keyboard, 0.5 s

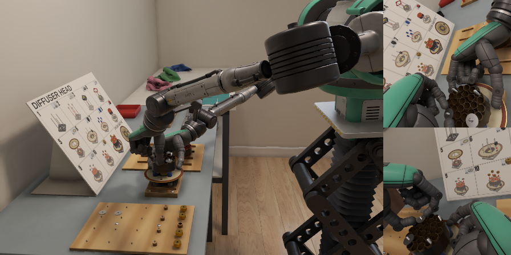R -86 417 843, -8 51 -86, -100 -1 9, 44, tips 17 7 125, 16 88 126, 6 44 72, -10 41 64, -21 39 58. L -113 388 804, 0 100 0, 57 0 -82, 7, tips 17 -29 106, 19 -59 108, 6 -43 74, -10 -41 66, -22 -39 59. Base. Camera 1296, -1 34 94, 100 2 0

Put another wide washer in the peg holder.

L> x7 thumb 0 -4 -1 index 0 2 -2 middle 0 0 -6 ring 0 0 -4 little 1 0 -4
